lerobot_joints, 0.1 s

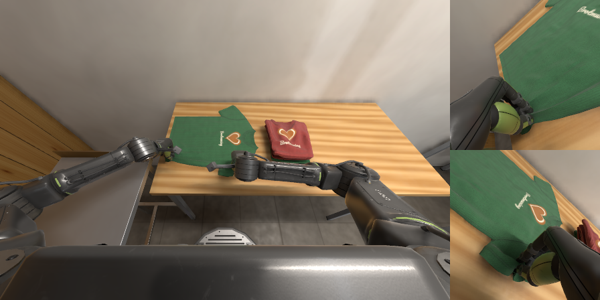R joints 49 28 -83 118 16 -91 84, 396 -44 27, -2 0 -100, 100 0 -2, 0, tips 14 38 124, 21 50 126, 3 49 124, -13 47 121, -28 49 109. L joints 40 57 -65 112 28 -62 61, 467 247 18, -1 0 -100, -100 0 1, 0, tips 14 -38 125, 20 -51 126, 5 -51 125, -12 -47 121, -28 -49 110. Torso joints 462. Base. Head 0 55. Camera 95 1 600, 57 0 -82, 0 -100 0
{"right_j1.pos": 49.0, "right_j2.pos": 28.3, "right_j3.pos": -83.3, "right_j4.pos": 118.5, "right_j5.pos": 16.2, "right_j6.pos": -91.4, "right_j7.pos": 84.5, "right_grip.pos": 0, "right_thumb_x.pos": 14.2, "right_thumb_y.pos": 37.6, "right_thumb_z.pos": 124.4, "right_index_x.pos": 21.4, "right_index_y.pos": 50.1, "right_index_z.pos": 125.5, "right_middle_x.pos": 3.1, "right_middle_y.pos": 49.4, "right_middle_z.pos": 124.4, "right_ring_x.pos": -13.0, "right_ring_y.pos": 46.9, "right_ring_z.pos": 121.2, "right_little_x.pos": -27.8, "right_little_y.pos": 49.3, "right_little_z.pos": 109.0, "left_j1.pos": 40.2, "left_j2.pos": 57.0, "left_j3.pos": -64.9, "left_j4.pos": 112.1, "left_j5.pos": 27.6, "left_j6.pos": -61.9, "left_j7.pos": 61.2, "left_grip.pos": 0, "left_thumb_x.pos": 13.9, "left_thumb_y.pos": -37.9, "left_thumb_z.pos": 124.9, "left_index_x.pos": 20.2, "left_index_y.pos": -51.3, "left_index_z.pos": 125.9, "left_middle_x.pos": 4.8, "left_middle_y.pos": -50.7, "left_middle_z.pos": 125.2, "left_ring_x.pos": -12.5, "left_ring_y.pos": -46.8, "left_ring_z.pos": 121.4, "left_little_x.pos": -28.0, "left_little_y.pos": -48.6, "left_little_z.pos": 109.6, "t1.pos": 462.3, "forward.pos": 0.0, "left.pos": 0.0, "turn_left.pos": 0.0, "pan.pos": 0.0, "tilt.pos": 55.0}

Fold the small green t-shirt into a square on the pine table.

{"right_j1.pos": 51.0, "right_j2.pos": 28.1, "right_j3.pos": -80.5, "right_j4.pos": 119.9, "right_j5.pos": 20.9, "right_j6.pos": -94.1, "right_j7.pos": 82.8, "right_grip.pos": 0, "right_thumb_x.pos": 18.4, "right_thumb_y.pos": 68.6, "right_thumb_z.pos": 109.8, "right_index_x.pos": 19.2, "right_index_y.pos": 32.7, "right_index_z.pos": 117.9, "right_middle_x.pos": 4.3, "right_middle_y.pos": 43.0, "right_middle_z.pos": 121.3, "right_ring_x.pos": -12.9, "right_ring_y.pos": 47.2, "right_ring_z.pos": 121.6, "right_little_x.pos": -27.7, "right_little_y.pos": 49.8, "right_little_z.pos": 109.0, "left_j1.pos": 41.9, "left_j2.pos": 57.3, "left_j3.pos": -64.4, "left_j4.pos": 112.7, "left_j5.pos": 31.2, "left_j6.pos": -63.9, "left_j7.pos": 59.5, "left_grip.pos": 0, "left_thumb_x.pos": 18.5, "left_thumb_y.pos": -70.2, "left_thumb_z.pos": 109.9, "left_index_x.pos": 19.4, "left_index_y.pos": -33.1, "left_index_z.pos": 117.8, "left_middle_x.pos": 4.6, "left_middle_y.pos": -42.8, "left_middle_z.pos": 121.5, "left_ring_x.pos": -12.5, "left_ring_y.pos": -46.7, "left_ring_z.pos": 121.4, "left_little_x.pos": -27.9, "left_little_y.pos": -48.6, "left_little_z.pos": 109.6, "t1.pos": 462.4, "forward.pos": 0.0, "left.pos": -0.2, "turn_left.pos": 0.0, "pan.pos": 0.0, "tilt.pos": 55.0}
